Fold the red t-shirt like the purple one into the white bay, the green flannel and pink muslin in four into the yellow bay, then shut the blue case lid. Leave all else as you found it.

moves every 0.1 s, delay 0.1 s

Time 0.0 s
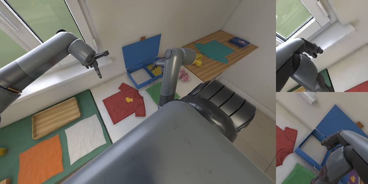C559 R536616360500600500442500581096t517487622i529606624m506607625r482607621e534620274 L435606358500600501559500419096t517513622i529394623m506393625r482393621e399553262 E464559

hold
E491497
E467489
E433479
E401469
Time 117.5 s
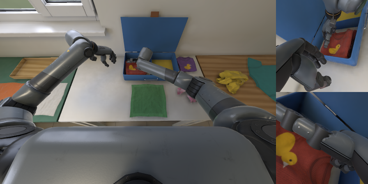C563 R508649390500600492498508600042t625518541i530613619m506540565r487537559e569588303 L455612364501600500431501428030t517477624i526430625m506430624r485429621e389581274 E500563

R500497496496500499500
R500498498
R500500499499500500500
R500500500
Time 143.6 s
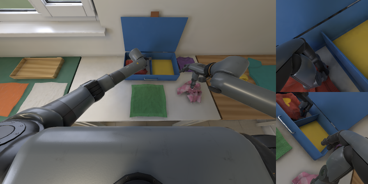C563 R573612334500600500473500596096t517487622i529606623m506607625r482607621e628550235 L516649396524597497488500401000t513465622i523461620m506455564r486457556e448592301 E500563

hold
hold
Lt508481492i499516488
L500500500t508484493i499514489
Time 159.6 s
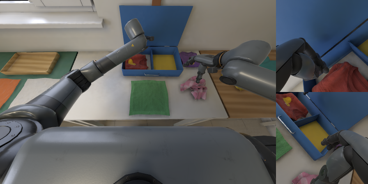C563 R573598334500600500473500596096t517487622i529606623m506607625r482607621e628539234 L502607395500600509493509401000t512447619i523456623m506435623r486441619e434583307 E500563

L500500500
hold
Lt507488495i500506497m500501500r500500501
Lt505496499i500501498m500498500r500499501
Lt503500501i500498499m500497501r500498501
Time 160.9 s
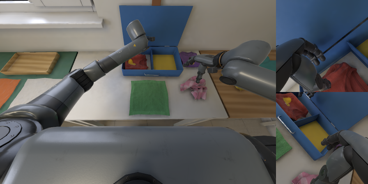C563 R573598334500600500473500596096t517487622i529606623m506607625r482607621e628539234 L504610397501600507495507400048t514485624i527420624m506420625r485421621e437582308 E500563

L504507504499500500500
L504507504499499500500
L504507504499499500500
L504507504498499500500t501500500
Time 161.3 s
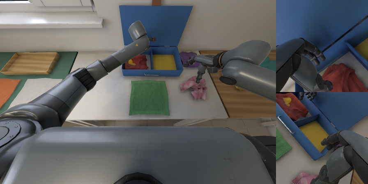C563 R573598334500600500473500596096t517487622i529606623m506607625r482607621e628539234 L506614399500600504496504400050t516487624i527420625m506420625r484420621e441581308 E500563

L504507504
L504506504499499500500
L504506504499499500500
L504506504499499500500
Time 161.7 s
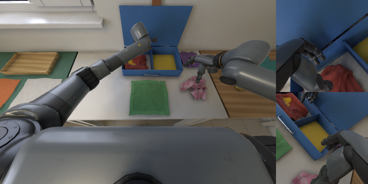C563 R573598334500600500473500596096t517487622i529606623m506607625r482607621e628539234 L508617400500600502497502400050t517487624i527420625m506420625r484420621e444580309 E500563

L503506503
L503504502499500500500
hold
hold
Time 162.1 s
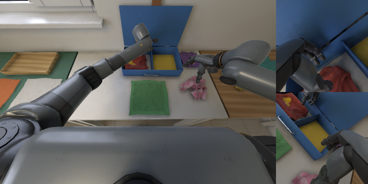C563 R573598334500600500473500596096t517487622i529606623m506607625r482607621e628539234 L509619402500600500498500400050t517487624i527420625m506420625r484420621e448580310 E500563

L499500500
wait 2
L500503500
L500506500
L500510500
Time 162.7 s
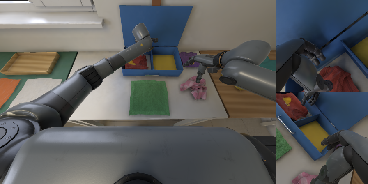C563 R573598334500600500473500596096t517487622i529606623m506607625r482607621e628539234 L509620402500600500498500400050t517487624i527420625m506420625r484420621e448580310 E500563

L500512500
L500513499
L500514499
L500514500
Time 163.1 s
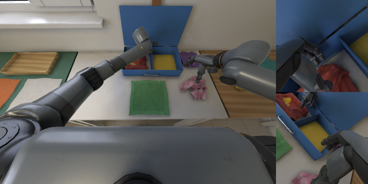C563 R573598334500600500473500596096t517487622i529606623m506607625r482607621e628539234 L509625402500600500498500400050t517487624i527420625m506420625r484420621e448581309 E500563

L500513500
L500513500e500501499
L500513500
L499510500
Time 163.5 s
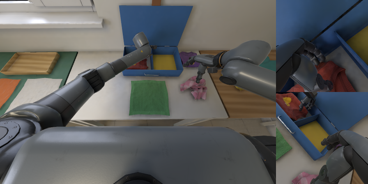C563 R573598334500600500473500596096t517487622i529606623m506607625r482607621e628539234 L510631402500600500498500400050t517487624i527420625m506420625r484420621e449582308 E500563

L500507499
L500504500
hold
L500500500
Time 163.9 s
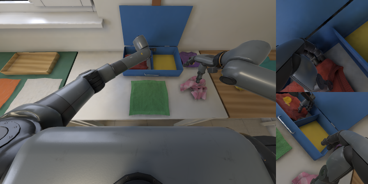C563 R573598334500600500473500596096t517487622i529606623m506607625r482607621e628539234 L509634402500600500498500400050t517487624i527420625m506420625r484420621e450583308 E500563

hold
Lt500497500i500503500m500503500r500503500
Lt500495500i500505500m500505500r500505500
Lm500505500r500505500
Lt500495500i500505500m500505500r501506500
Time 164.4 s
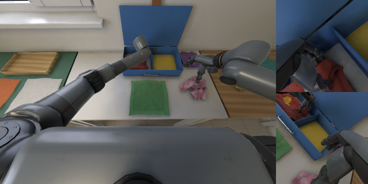C563 R573598334500600500473500596096t517487622i529606623m506607625r482607621e628539234 L509634402500600500498500400044t517484624i526423625m506423625r485423621e450583308 E500563

Lt500496500i500505500m500505500r501506500
Lt500496500i500505500m500505500r501506500
Lt500495500i500505500m500505500r501506499
Lt500495500i500505500m500505500r501506499
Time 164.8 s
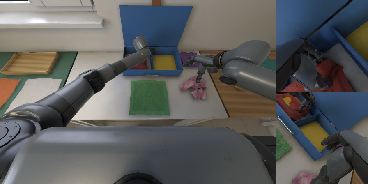C563 R573598334500600500473500596096t517487622i529606623m506607625r482607621e628539234 L509634402500600500498500400035t517480624i526429625m506429625r485430621e450583308 E500563

Lt500495500i500505500m500505500r501506500
Lt500494500i500505500m500506500
Lt500494500i500505500m500506500r500505500
Lt500494500i500505500m500506500r501506500
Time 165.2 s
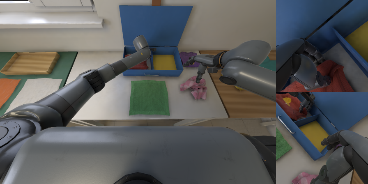C563 R573598334500600500473500596096t517487622i529606623m506607625r482607621e628539234 L509634402500600500498500400023t517475624i525435625m506435625r486436621e450583308 E500563

Lt500494500i499505500m500506500r501506500
Lt500493500i499506500m500506500r501506500
Lt500493499i499506500m500507499r501506499
Lt500492499i499506500m500507499r501507499
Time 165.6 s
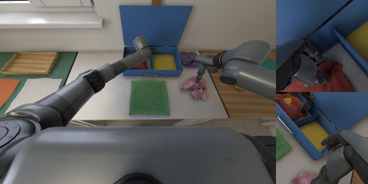C563 R573598334500600500473500596096t517487622i529606623m506607625r482607621e628539234 L509634402500600500498500400011t516469624i525441625m506441626r486442622e450583308 E500563

Lt501492499i499506499m500507499r501506499
Li499507499m500507499r500505500
Lt501498499i499507499m500503499r500505500
Lr500505500
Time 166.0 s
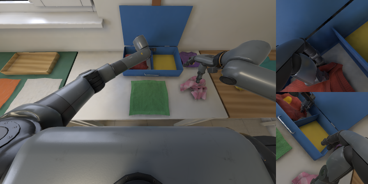C563 R573598334500600500473500596096t517487622i529606623m506607625r482607621e628539234 L509634402500600500498500400005t516467625i524445625m506444626r487448622e450583308 E500563

Lt501490497m500505497
Lt503477493i499510495m500508496
Lt504467487i499516492m500511495
Lt505464485i499518491m500512495
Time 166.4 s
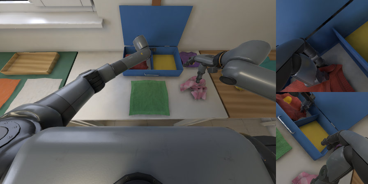C563 R573598334500600500473500596096t517487622i529606623m506607625r482607621e628539234 L509634402500600500498500400003t516466624i524447625m506445625r487450622e450583308 E500563

Lm500512494
hold
L500501499m500513494
hold
Lr501507497
hold
Li498520491
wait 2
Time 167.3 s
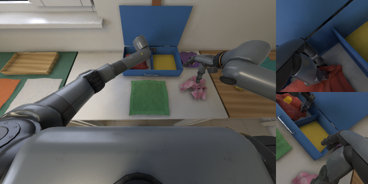C563 R573598334500600500473500596096t517487622i529606623m506607625r482607621e628539234 L509634402500600500498500400002t516465624i524447625m506445626r487452622e450583308 E500563

Lt505466484
L500501499
hold
hold
hold
hold
L500501499
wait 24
L499494499501499500500
L499486498
L497478498502499500500
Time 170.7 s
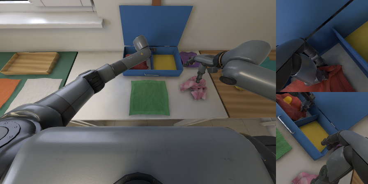C563 R573598334500600500473500596096t517487622i529606623m506607625r482607621e628539234 L509633401500600501498501400002t515465624i524447625m506445626r487452622e449583307 E500563

L496472498503498500500
L496470497503498500500
L496470497503499500500
L495470496504499500500
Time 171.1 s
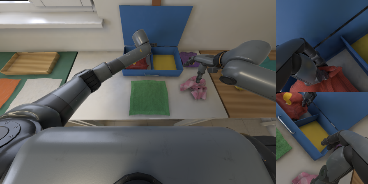C563 R573598334500600500473500596096t517487622i529606623m506607625r482607621e628539234 L508622401500600504501504400002t515465624i524447625m506445626r487452621e445583308 E500563

L494470495504499500500e487495502
L493471494504500500500
L492471494504500501500
L491473492504500501500
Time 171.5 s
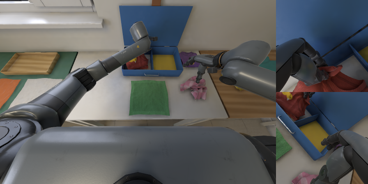C563 R573598334500600500473500596096t517487622i529606623m506607625r482607621e628539234 L505609399500599511502511401002t515464624i524447625m506445626r487453621e439582308 E500563

L492472491504500500500
L490472491504500500500
L489472491504500500500
L489473490504500500500
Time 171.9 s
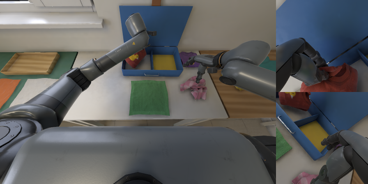C563 R573598334500600500473500596096t517487622i529606623m506607625r482607621e628539234 L501597395500598517502517402002t515464624i524446625m506445626r487453621e434581308 E500563

L489473490504500500500e486495500
L489474490504500501500
L489473490504500501500
L488473490504500500500
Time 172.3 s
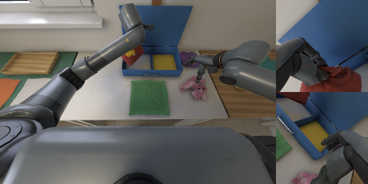C563 R573598334500600500473500596096t517487622i529606623m506607625r482607621e628539234 L496585391500597524501524403002t515464624i524446625m506445626r487453621e428579307 E500563

L488473490505500500500
L488472491505500500500
L488471491504500500500
L487471490504500500500
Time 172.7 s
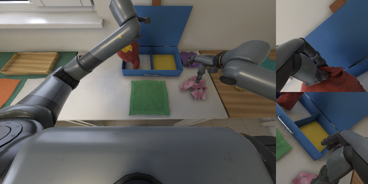C563 R573598334500600500473500596096t517487622i529606623m506607625r482607621e628539234 L491572387500595531501531405002t515464624i524446625m506445626r487453621e423578307 E500563

L487471489505500500500e489491500
L487472490505499501500
L486473490504500501500
L485475490504500500500
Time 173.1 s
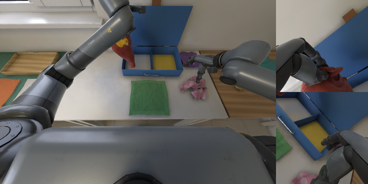C563 R573598334500600500473500596096t517487622i529606623m506607625r482607621e628539234 L485560383500593538502538407002t515464624i524446625m506445626r487453621e419575306 E500563

L485477490505500500500
L484479490505500500500
L483481490504500500500
L482484490503500501500
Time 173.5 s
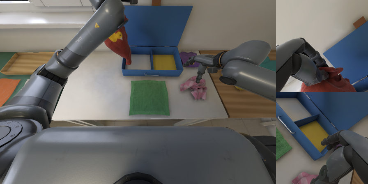C563 R573598334500600500473500596096t517487622i529606623m506607625r482607621e628539234 L479549378500590544501544410002t515464624i524446625m506445626r487453621e414573305 E500563

L481486491503500501500
L479487491503500500500
L478488491
L476488491502499500500e484498490
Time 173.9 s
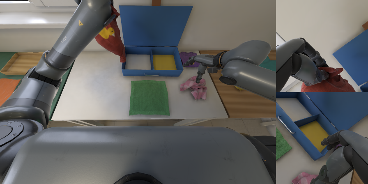C563 R573598334500600500473500596096t517487622i529606623m506607625r482607621e628539234 L470543374499587549501549413001t515464624i524447625m506445626r487453621e408573302 E500563

L475488492503499500500
L474489491502500500500
L473490491502500500500
L472491491502500501500
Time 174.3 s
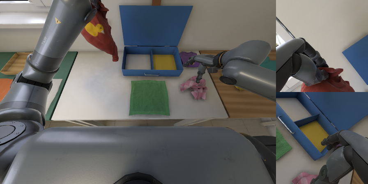C563 R573598334500600500473500596096t517487622i529606623m506607625r482607621e628539234 L459537371499586552502552414001t515464624i524447625m506445626r487453621e402573297 E500563

L471491492502500501500
L469492492502500500500
L468494491502500500500
L467495491502499500500
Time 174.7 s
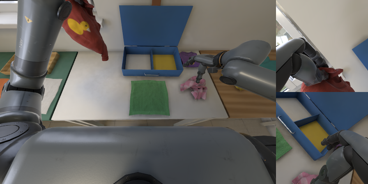C563 R573598334500600500473500596096t517487622i529606623m506607625r482607621e628539234 L446534367499584554501554416001t515464624i524447625m506445626r487453621e396575290 E500563

L468496492502499500500
L474498494502500500500
L481499495
L490500497
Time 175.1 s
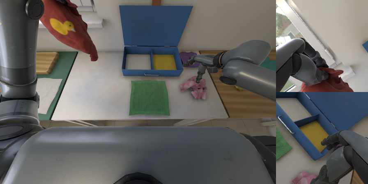C563 R574598334500600500473500596096t517487622i529606623m506607625r482607621e628539234 L433532364499582557502557418001t515464624i524447625m506445626r487453621e392579282 E500563

hold
hold
hold
hold
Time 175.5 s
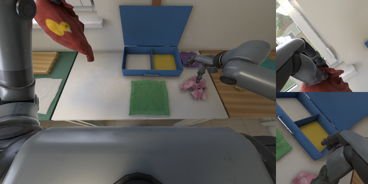C563 R573598334500600500473500596096t517487622i529606623m506607625r482607621e628539234 L430532363499582557502557418001t515464624i524447625m506445626r487453621e391580280 E500563

hold
hold
hold
hold
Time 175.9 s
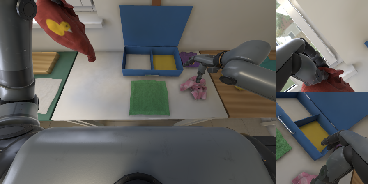C563 R573598334500600500473500596096t517487622i529606623m506607625r482607621e628539234 L430532363499582557502557418001t515464624i524447625m506445626r487453621e392580280 E500563

hold
hold
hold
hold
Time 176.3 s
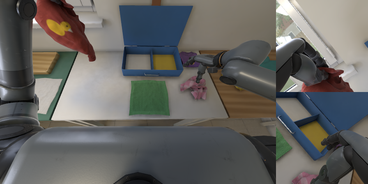C563 R573598334500600500473500596096t517487622i529606623m506607625r482607621e628539234 L430532363499582557502557418001t515464624i524447625m506445626r487453621e392580280 E500563

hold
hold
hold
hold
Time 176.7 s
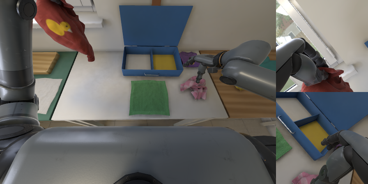C563 R573598334500600500473500596096t517487622i529606623m506607625r482607621e628539234 L430532363499582557502557418001t515464624i524447625m506445626r487453621e392580280 E500563

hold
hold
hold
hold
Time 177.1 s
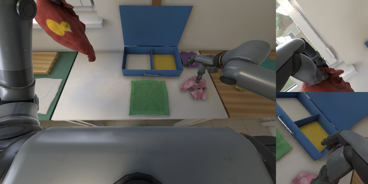C563 R573598334500600500473500596096t517487622i529606623m506607625r482607621e628539234 L430532363499582557502557418001t515464624i524447625m506445626r487453621e392580280 E500563

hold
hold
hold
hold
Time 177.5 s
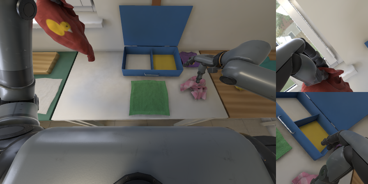C563 R573598334500600500473500596096t517487622i529606623m506607625r482607621e628539234 L430532363499582557502557418001t515464624i524447625m506445626r487453621e392580280 E500563

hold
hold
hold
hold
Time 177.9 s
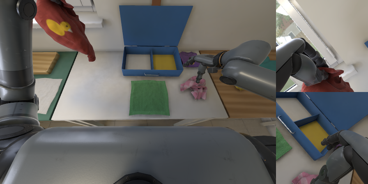C563 R573598334500600500473500596096t517487622i529606623m506607625r482607621e628539234 L430532363499582557502557418001t515464624i524447625m506445626r487453621e392580280 E500563

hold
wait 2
L495500502500497500500
L490500505500493500500
L485500508499489500500
